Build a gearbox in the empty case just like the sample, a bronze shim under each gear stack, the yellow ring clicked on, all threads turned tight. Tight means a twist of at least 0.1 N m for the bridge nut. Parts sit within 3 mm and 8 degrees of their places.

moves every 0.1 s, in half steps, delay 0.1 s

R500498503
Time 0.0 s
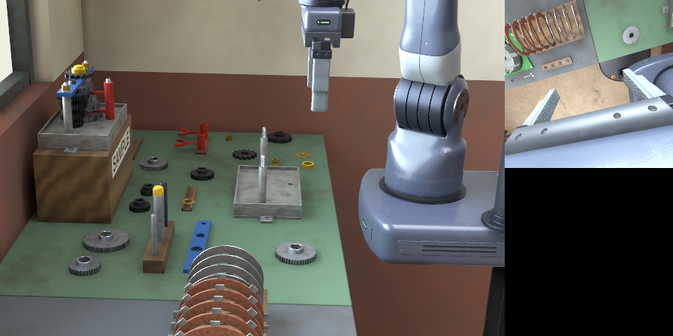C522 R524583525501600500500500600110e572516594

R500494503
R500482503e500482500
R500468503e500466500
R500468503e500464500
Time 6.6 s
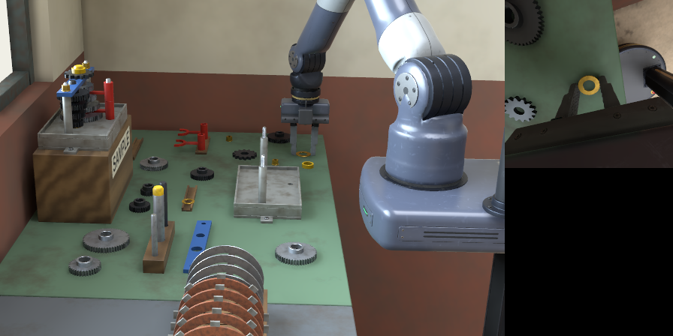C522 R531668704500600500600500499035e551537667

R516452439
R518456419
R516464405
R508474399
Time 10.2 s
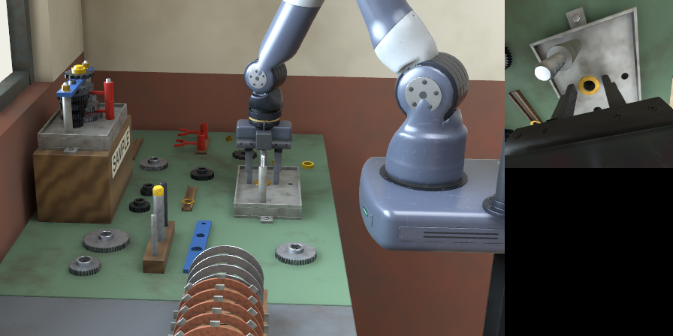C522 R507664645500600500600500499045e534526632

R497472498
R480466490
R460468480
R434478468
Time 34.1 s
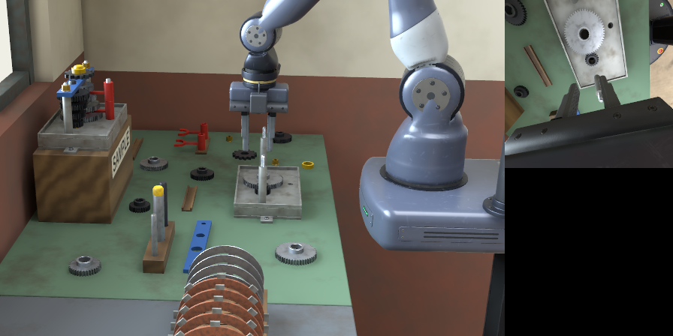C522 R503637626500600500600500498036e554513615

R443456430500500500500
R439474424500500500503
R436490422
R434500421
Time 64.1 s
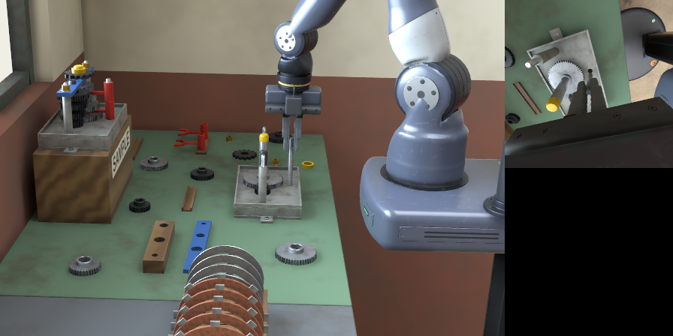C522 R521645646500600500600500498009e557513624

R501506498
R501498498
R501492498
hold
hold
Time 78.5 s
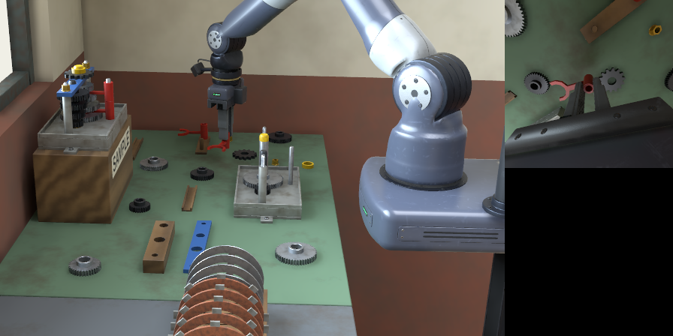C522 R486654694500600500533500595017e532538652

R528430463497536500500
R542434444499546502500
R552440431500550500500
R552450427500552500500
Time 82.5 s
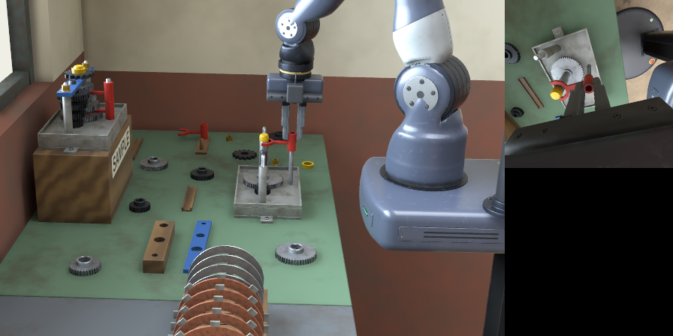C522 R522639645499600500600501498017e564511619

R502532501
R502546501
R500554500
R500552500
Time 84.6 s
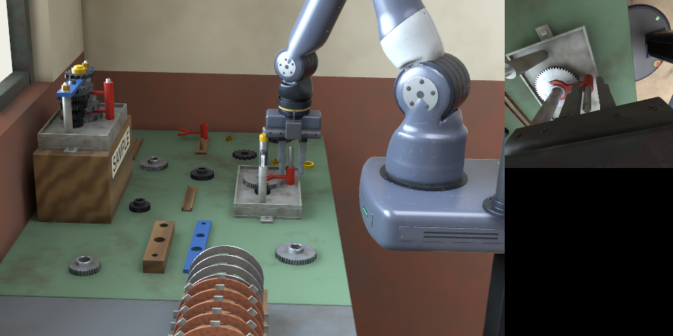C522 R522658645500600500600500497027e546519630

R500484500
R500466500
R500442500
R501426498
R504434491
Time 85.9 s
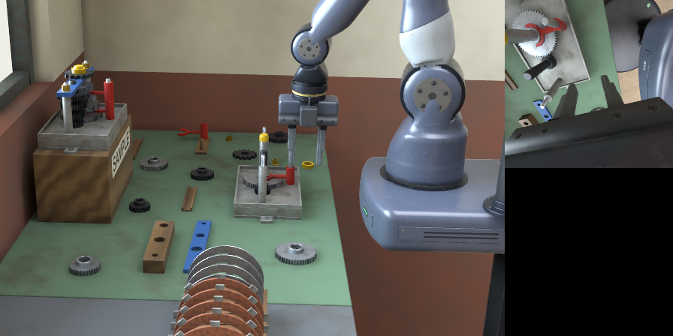C522 R528643617500600501600500497042e567510610

R493530392
R486532395
R481534396
R479538402
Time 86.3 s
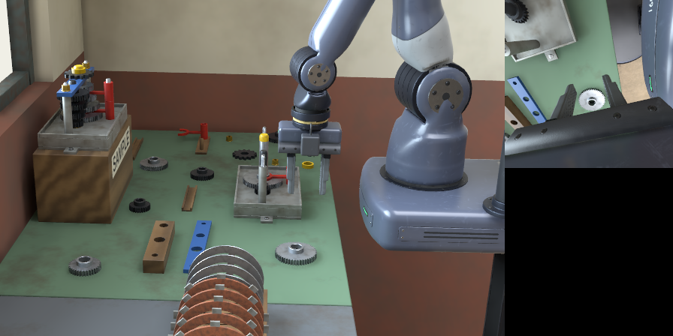C522 R527649594500600501600500498047e557512602

R479540414
R486538442
R493530470
R497518488
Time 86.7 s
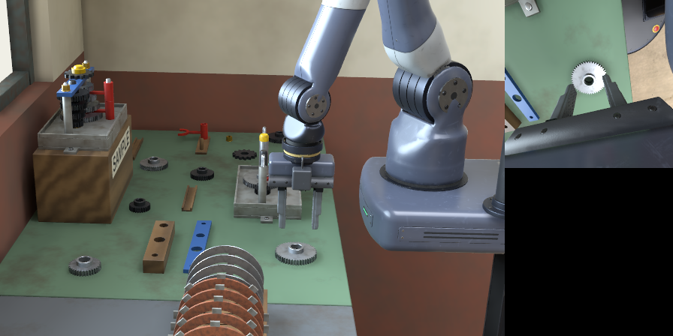C522 R523658576500600501600500498047e546518588

hold
hold
hold
hold
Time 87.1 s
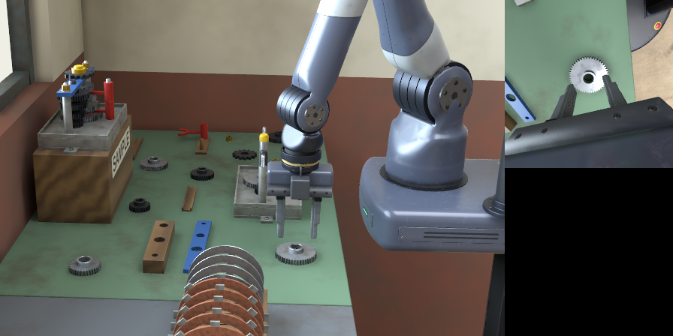C522 R522660574500600500600500498047e543520586

R500514503500502500495
R499530504500502500490
R499534502
R499528502
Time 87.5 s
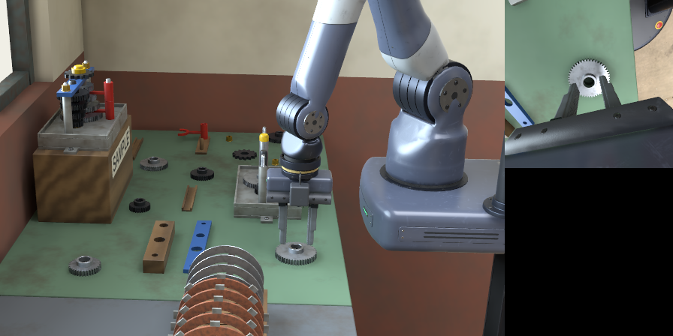C522 R522664575500600500600500497037e540522585

R502516501
hold
hold
R500498503500500500485
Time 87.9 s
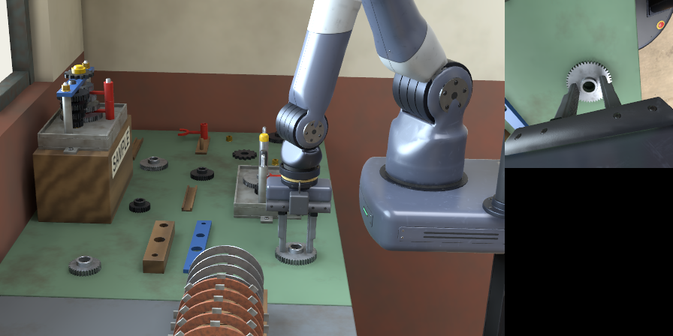C522 R522667575500600500600500497037e536525582

hold
hold
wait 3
R502486501500500500490
R500468503
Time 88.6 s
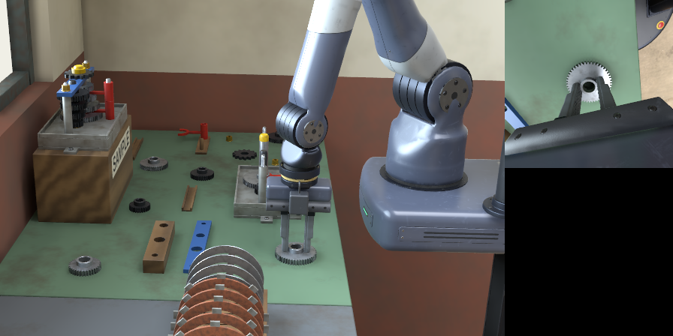C522 R522667575500600500600500497028e536525583

R497442510
R497420520
R494410538
R491414556
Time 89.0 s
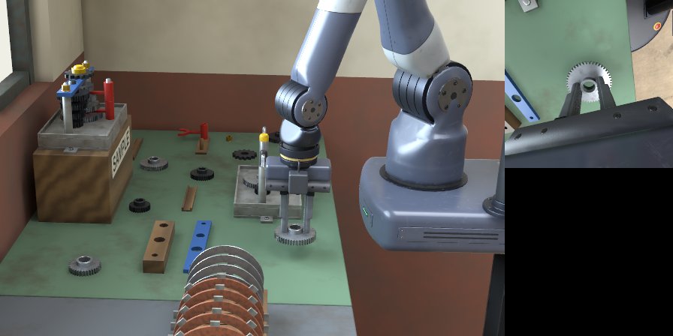C522 R521656577500600500600500497027e547517590

R487426570
R484436581
R481448588
R479458594
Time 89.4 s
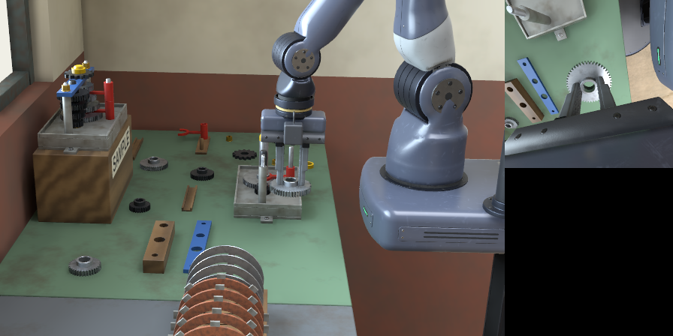C522 R519639591500600500600500497027e564510603

R480468597
R479474602
R478478603
R479480602
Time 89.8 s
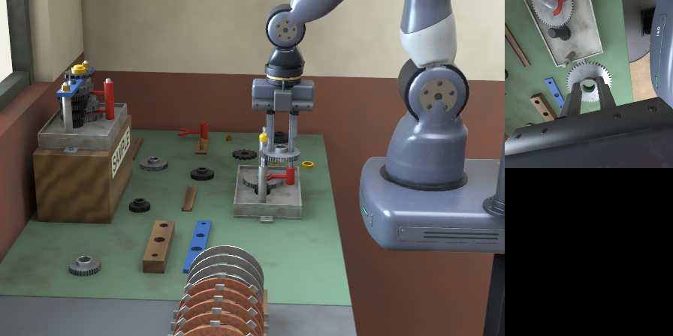C522 R514632612500600499600500497027e570509609

R478482603
R478488603503498500500
R480498593
R484508578
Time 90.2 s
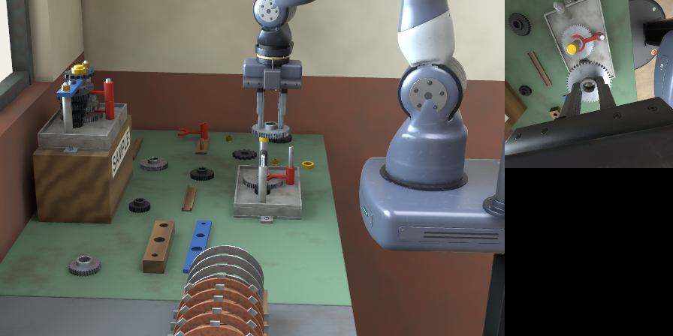C522 R510628634500600499600500498027e566510614

R488514549
R493518522
R499512504
hold
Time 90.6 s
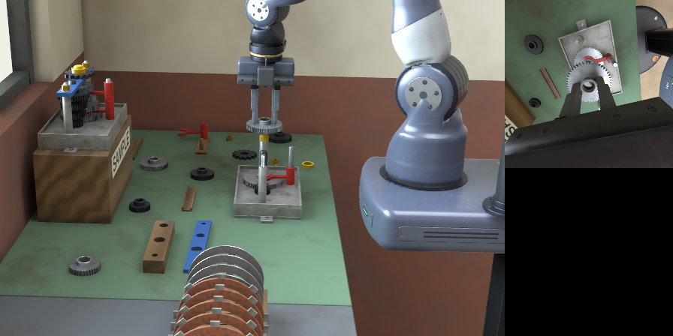C522 R507631645500600500600500498027e560512619

hold
hold
R500504503
R500510503
R500510503
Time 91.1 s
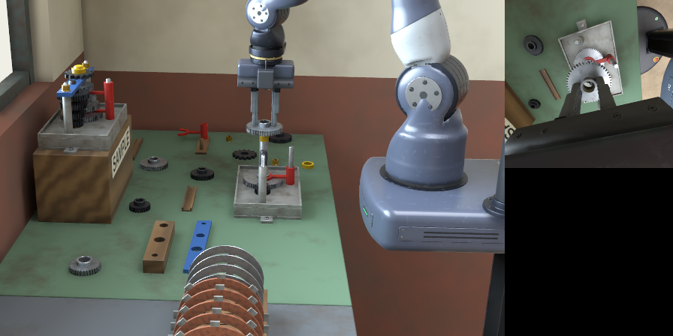C522 R507632645500600500600500498027e560512619

R502508501
R502510501
R500510500
hold
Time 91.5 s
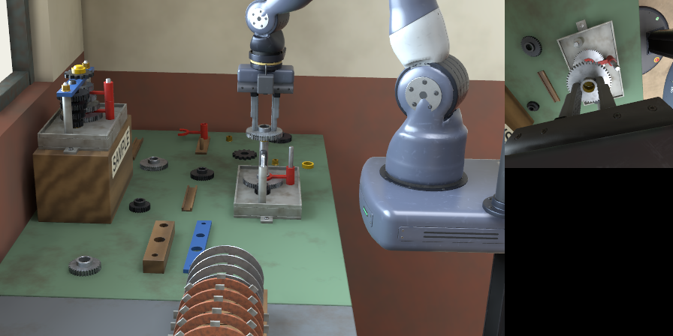C522 R507635645500600500600500498027e558513620

R500500500
hold
hold
R502512501
R500530500
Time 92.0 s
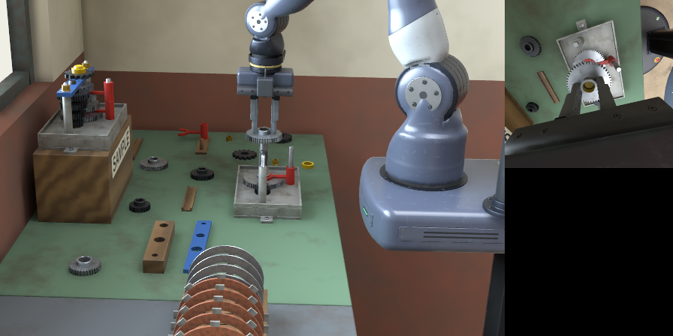C522 R507636645500600500600500498027e557513621

R500548500
R501560498
R501562498
R501554498
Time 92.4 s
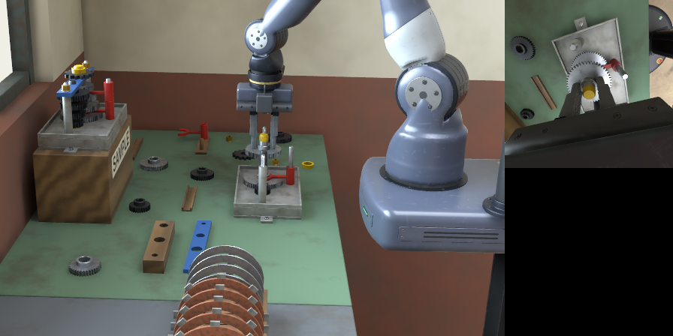C522 R507646645500600500600500498027e549517625

R500536500
R502520501
R502508501
hold
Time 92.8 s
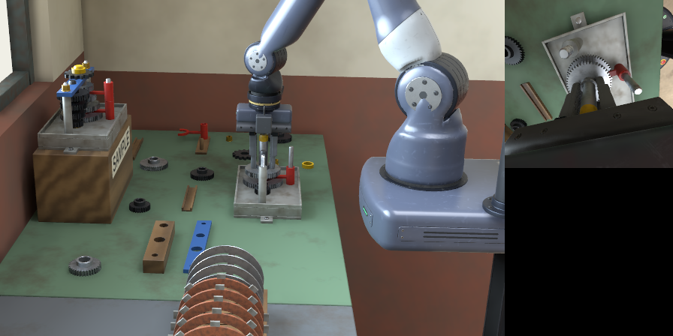C522 R507655645500600500600500498027e541521628

R501498498
hold
hold
hold
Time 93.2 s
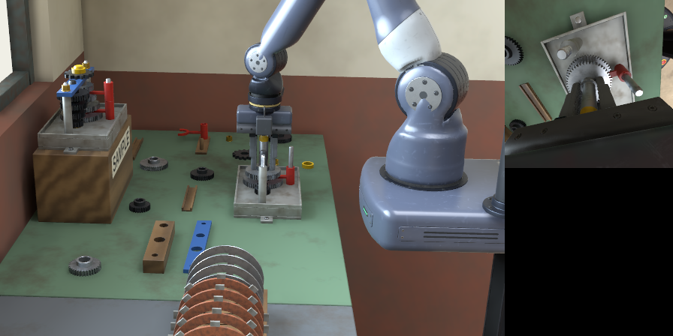C522 R507656645500600500600500498027e541521628

R500500500500500500510
R500500500500500500509
hold
hold
hold
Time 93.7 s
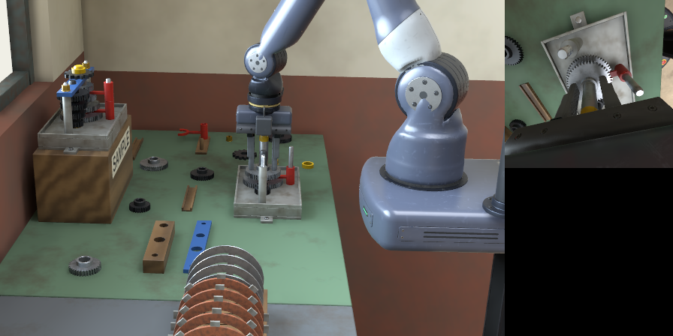C522 R507656645500600500600500498036e540521628

hold
R502484501
R502464501
R503438500
R501420498
R498416499500494500500
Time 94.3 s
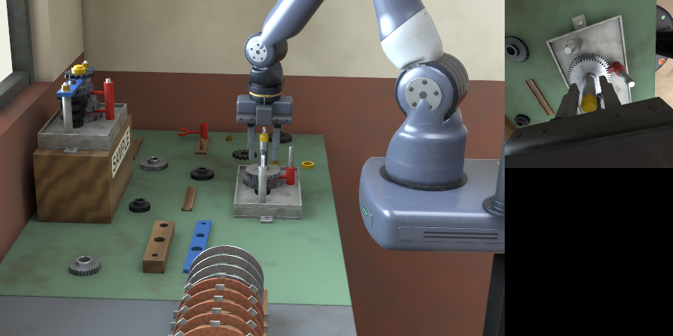C522 R507649645500600500600500498036e547517625

R491424496498486499500
R467450488498470499500
R438480479500456500503
R417510470500444500500
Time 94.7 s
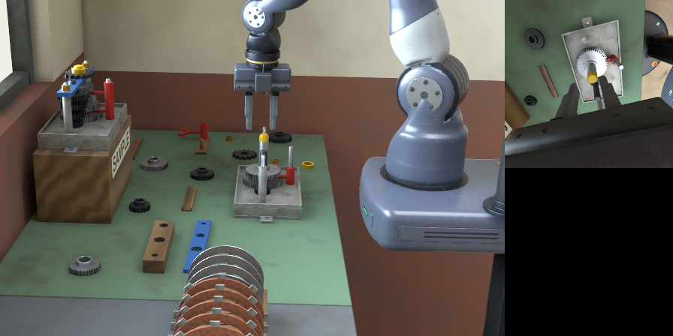C522 R504633644500600500599500510036e557513620

R406528465500438500500
R403538462500434500500
R405542464500432500503
R405546466500432500500
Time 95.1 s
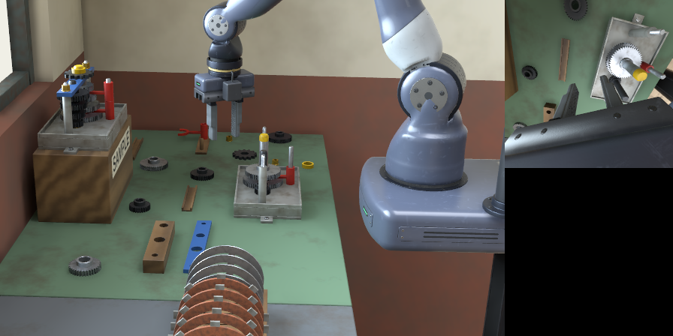C522 R484638637501600500585499553039e542519620

R406546465499434502500
R408546466499434502500
R408550466499432502500
R414550468500436500500
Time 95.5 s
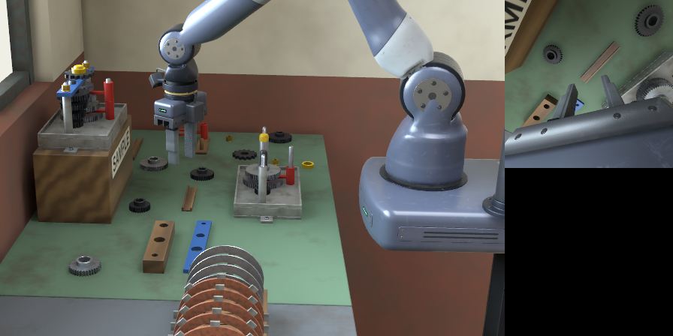C522 R464648629501600500548500588042e524530618

R423548472500442500500
R446538479500456503500
R470526490500472503500
R490512497
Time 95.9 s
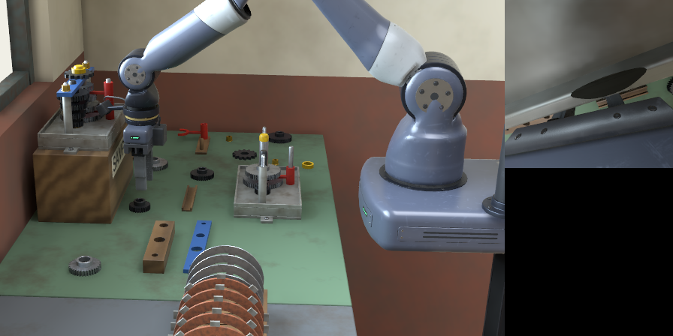C522 R447658623501600500507500600042e511544616

R496504499499498502500
hold
hold
R499506502501506498497
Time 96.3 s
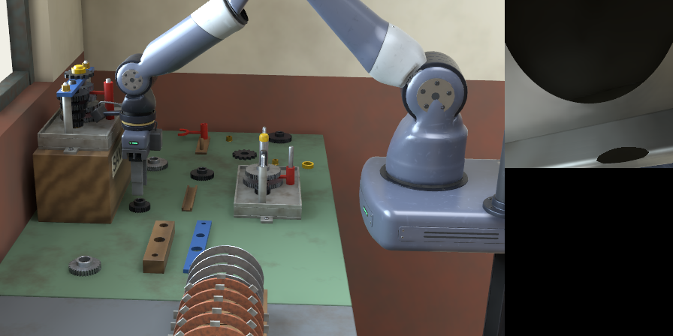C522 R446660622499600500502500600042e510545616

R499516502501510498492
R499528502500512497500
R499536502499512494500
R499532502499510494500
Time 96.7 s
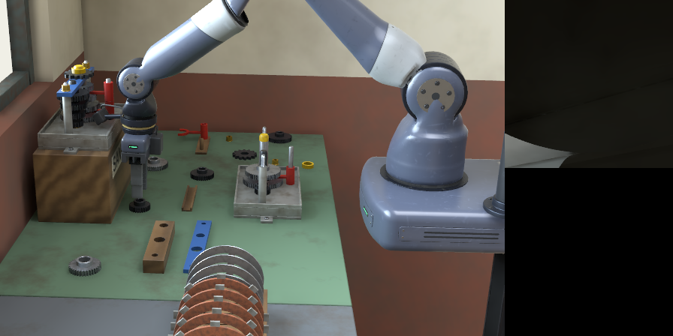C522 R446663622498600500506500600034e509546616

R497522500
hold
R499506502501502496483
hold
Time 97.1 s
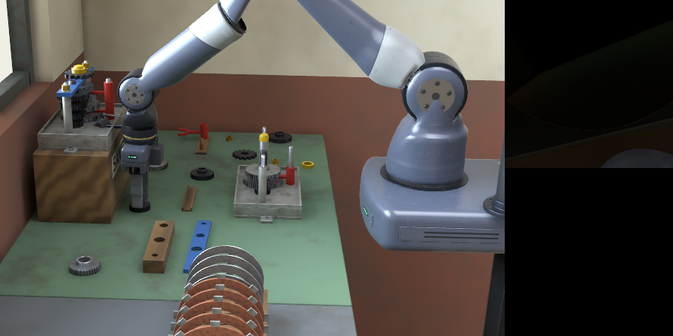C522 R446667622498600500510501600034e507549616

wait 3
R499502502499502494492
hold
hold
R499486502
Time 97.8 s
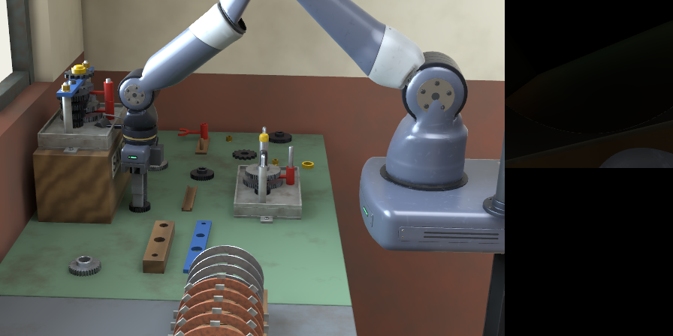C522 R446667622498600500510500600023e507549616

R499470502
R496446502
R494428501
R494420501500502500500
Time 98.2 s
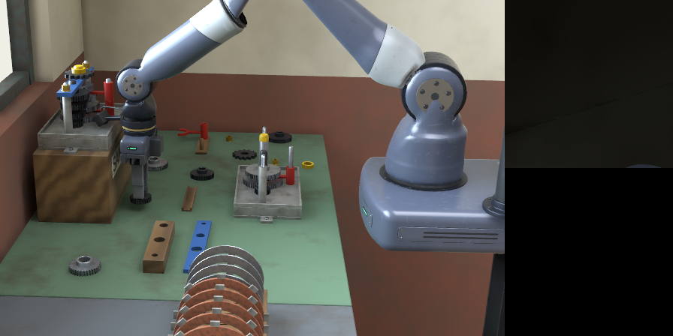C522 R446661622500600500510500600023e509546616

R497418500500504500500
R516424502501518498500
R534430505500536500500
R564438511500554500500
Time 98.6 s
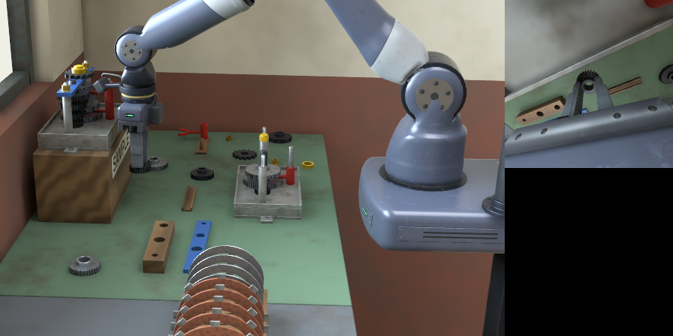C522 R447644622500600500520500598023e515538615

R590450513498564499500
R605462514498568499500
R611472516500570500500
R612480514500570500500
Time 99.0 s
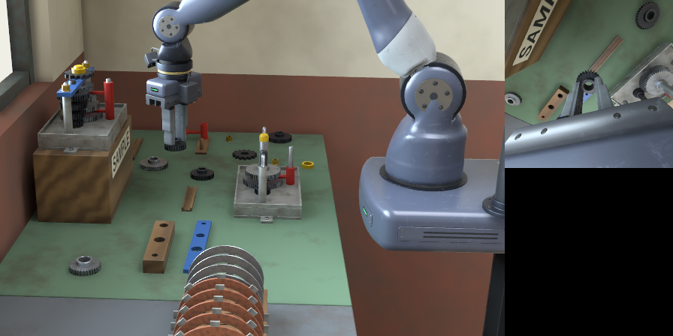C522 R467635625500600500563500578023e531525615

R611484516500568500500
R611488516500568500500
R612494514498568499500
R602502514498562499500
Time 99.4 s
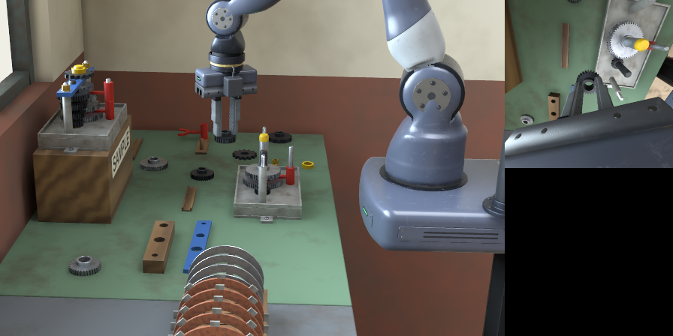C522 R491632628499600500594501535023e549515615

R588512513500556500500
R557520508501540498500
R523522502501520498500
R506514502500508500500
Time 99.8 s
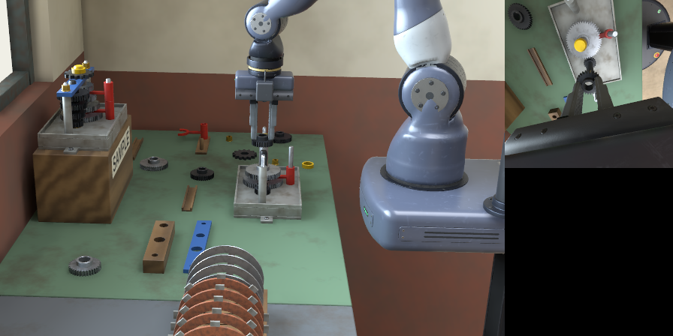C522 R507635630500600500600500500023e560512615

R502504501
hold
hold
R502502504
R502504507
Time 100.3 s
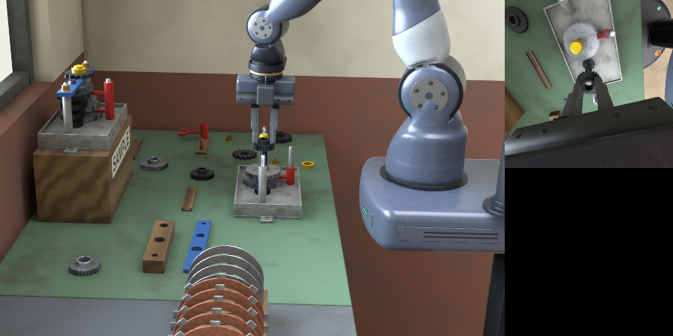C522 R507636630500600500600500498023e559512615

R501508506500498500500
R500510503
R500512500
R500510500
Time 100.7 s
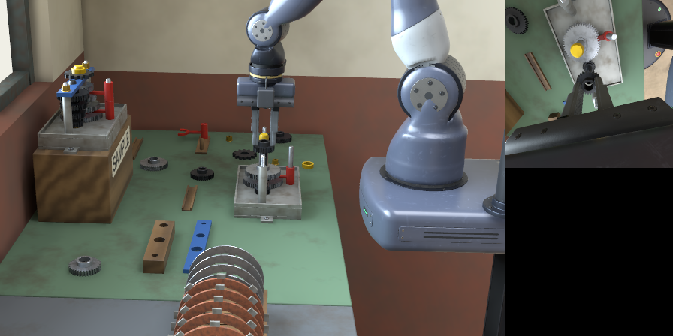C522 R507638631500600500600500499023e557512616

R500506500
hold
hold
R503512500
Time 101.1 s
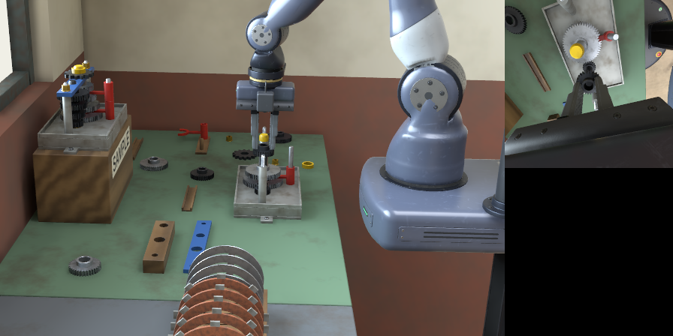C522 R507639631500600500600500499023e556513616

R502526501
R500540500
R500550500
R500552500
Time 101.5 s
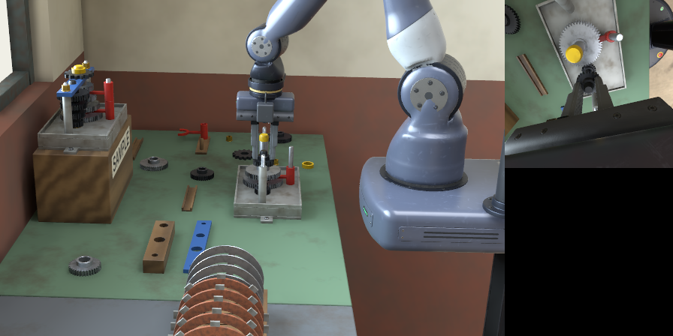C522 R507646631500600500600500499023e551515618

R500544500
R500530500500500500500
R502518501
R502508501
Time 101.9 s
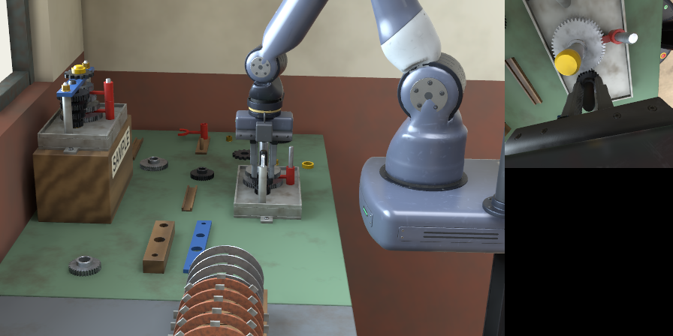C522 R507655631500600500600500499023e541519621

hold
R501500498
hold
hold
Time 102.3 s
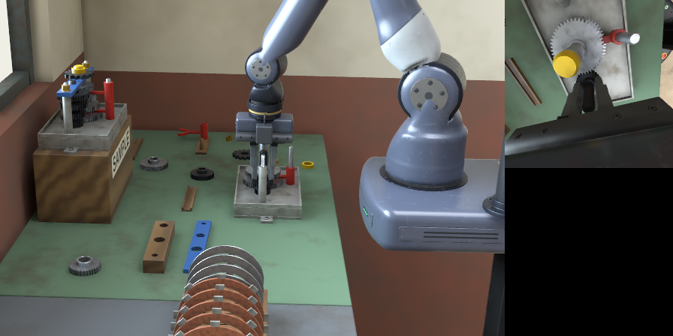C522 R507656631500600500600500499023e540520621

R502500501498500499510
hold
hold
hold
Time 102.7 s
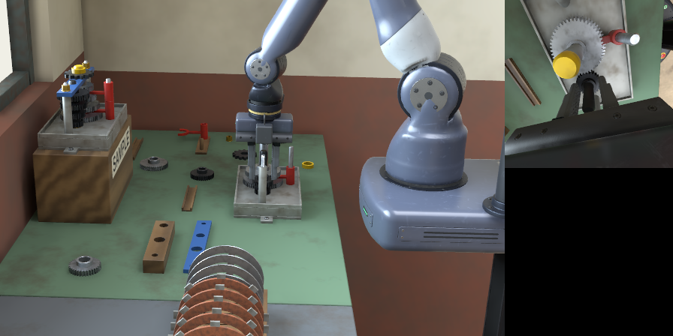C522 R507656631501600500600499499033e540520621

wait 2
R500484500
R500466500
R503438500
R502418501502502501500
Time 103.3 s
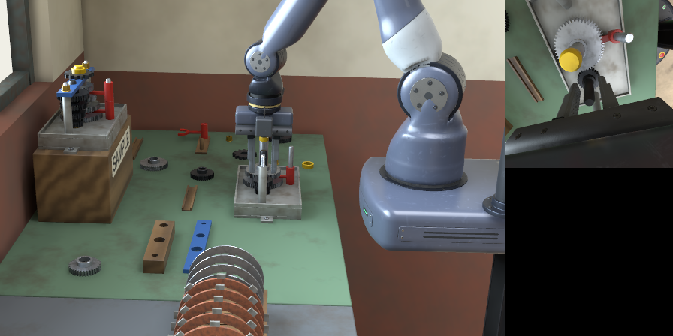C522 R507652631500600500600500499033e544518620

R491418508502512501500
R478432519500522500504
R458460536498530499500
R439484552498536499500
